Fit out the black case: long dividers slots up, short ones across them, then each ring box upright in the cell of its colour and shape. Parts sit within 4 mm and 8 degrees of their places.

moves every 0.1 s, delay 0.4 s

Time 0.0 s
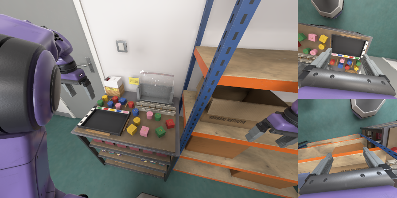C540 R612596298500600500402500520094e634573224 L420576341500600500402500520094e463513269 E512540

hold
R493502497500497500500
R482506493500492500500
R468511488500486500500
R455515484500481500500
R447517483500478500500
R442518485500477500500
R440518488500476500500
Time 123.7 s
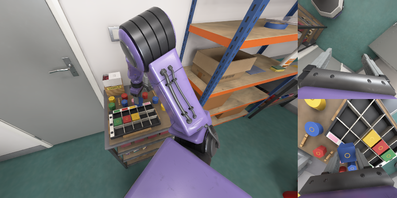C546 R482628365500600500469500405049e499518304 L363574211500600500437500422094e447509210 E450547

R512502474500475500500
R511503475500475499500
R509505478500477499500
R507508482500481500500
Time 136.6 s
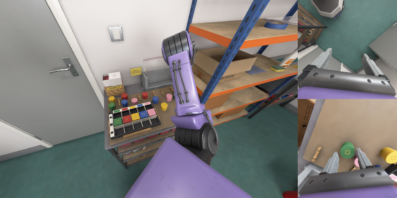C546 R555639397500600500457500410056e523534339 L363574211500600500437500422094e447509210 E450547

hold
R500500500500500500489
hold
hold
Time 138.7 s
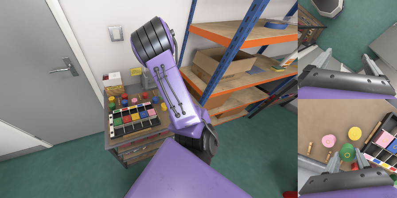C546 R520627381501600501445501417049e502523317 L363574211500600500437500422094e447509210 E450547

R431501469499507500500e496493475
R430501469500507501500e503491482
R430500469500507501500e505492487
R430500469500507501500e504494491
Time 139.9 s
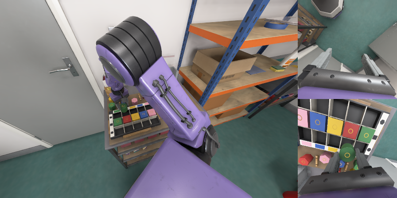C546 R457628352501600501428501430049e491520296 L363574211500600500437500422094e447509210 E450547

R499503499
R500501500
hold
hold
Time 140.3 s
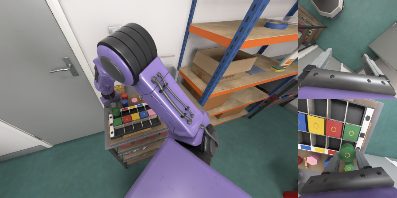C546 R445631346500600500425500434049e490523299 L363574211500600500437500422094e447509210 E450547

R501508500
R501515500
R501522499
R500524500
R500524500
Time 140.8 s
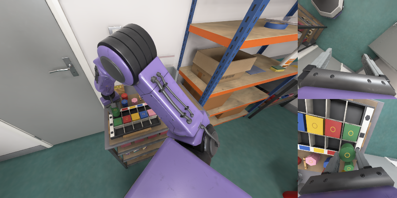C546 R445631346500600500425500434049e489523299 L363574211500600500437500422094e447509210 E450547

R500521500
R501515500
hold
hold
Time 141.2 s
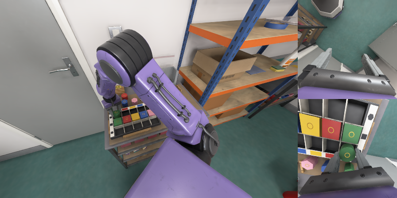C546 R445638346500600500425500434049e487525301 L363574211500600500437500422094e447509210 E450547

hold
hold
R500500500500500500510
R500500500500500500507
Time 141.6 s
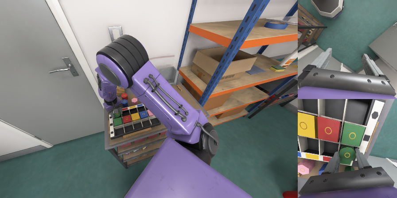C546 R445643346500600500425500434049e486528303 L363574211500600500437500422094e447509210 E450547

hold
hold
R500494501500501500500
R500484502
R501477513500504500500
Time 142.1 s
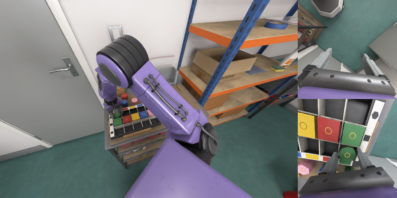C546 R445643346500600500425500434059e485528303 L363574211500600500437500422094e447509210 E450547

R502477529500507500500
R504484546500511500500
R505492559500513500500
R505497566500515500500
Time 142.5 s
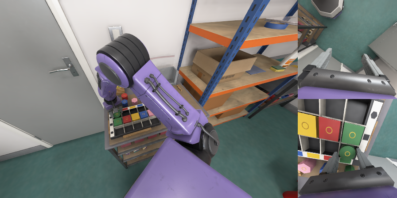C546 R445640347500600500425500434056e486527303 L363574211500600500437500422094e447509210 E450547

R506500569500515500500
R506500569501515500500
R506501570501515500500
R506503564501514500500
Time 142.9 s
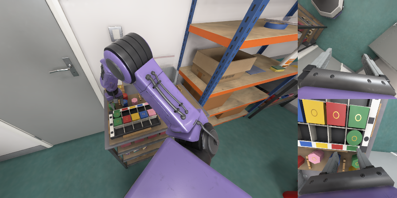C546 R446635358500600500419500442056e488528308 L363574211500600500437500422094e447509210 E450547

R505507554501512500500
R503510537501509500500
R501510521
R500508508
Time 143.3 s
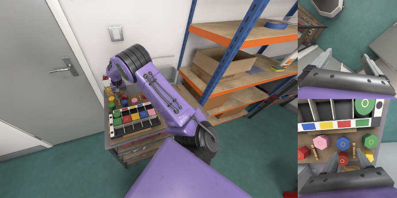C546 R447635383500600499409500458056e488538321 L363574211500600500437500422094e447509210 E450547

hold
hold
hold
hold
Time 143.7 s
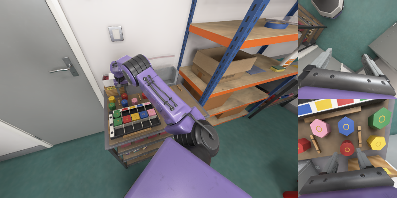C546 R448638395501600500406500467056e489549329 L363574211500600500437500422094e447509210 E450547

hold
R500505500
R500511499
R500515499
R500515499
R500511500
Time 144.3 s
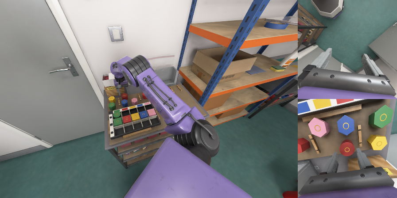C546 R448639395500600500406500467056e489550330 L363574211500600500437500422094e447509210 E450547

hold
R500502500
hold
hold
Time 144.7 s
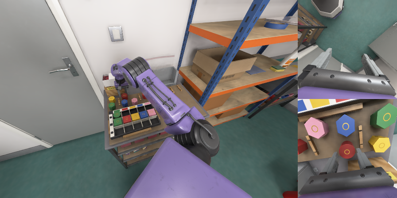C546 R448643395500600500406500467056e488552331 L363574211500600500437500422094e447509210 E450547

R500500500500500500489
hold
hold
hold
R500493500
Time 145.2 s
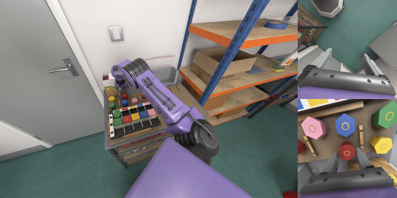C546 R448644395500600500406500467056e488552331 L363574211500600500437500422094e447509210 E450547

R500481500500500500495
R501468496500502500500
R503459489500506500500
R505459478500512500500e501462475
R508467465500517500500
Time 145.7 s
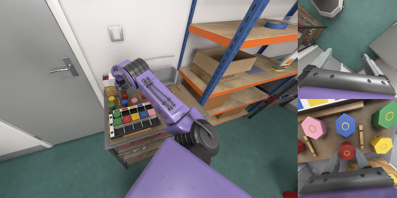C546 R448644395500600500406500467049e488552331 L363574211500600500437500422094e447509210 E450547

R511479455499520500500
R513489448499522500500
R514495446499522500500
R514498445499523499500
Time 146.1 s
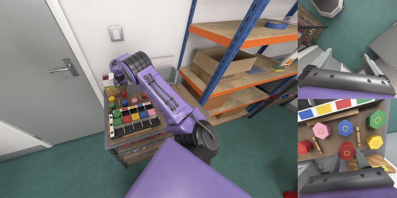C546 R449633392500600500404500472049e489544327 L363574211500600500437500422094e447509210 E450547

R514500445499523499500
R514501445499523499500e503477460
R513504450500521500500e508479468
R511508458500519500500e510483480
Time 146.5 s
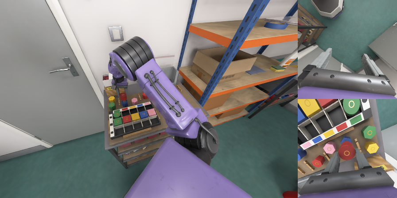C546 R452627380499600500400500492049e489531314 L363574211500600500437500422094e447509210 E450547

R508511470500514500500e508490490
R504512483
R502509493
hold
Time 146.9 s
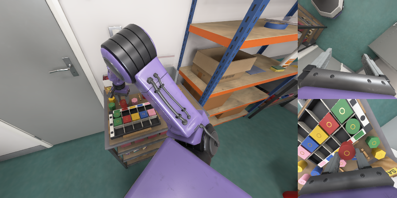C546 R457628360500600500402500520049e490523301 L363574211500600500437500422094e447509210 E450547

hold
hold
R500500500
hold
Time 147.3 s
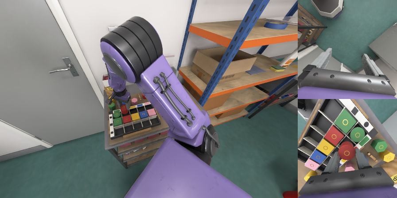C546 R459631353500600500405500532049e492521299 L363574211500600500437500422094e447509210 E450547

hold
R500508500
R500515500
R500522500
R500524500
R500524500
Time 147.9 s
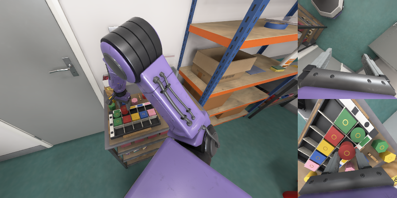C546 R459632353500600500405500532049e492521299 L363574211500600500437500422094e447509210 E450547

R501522500
R501515500
hold
hold
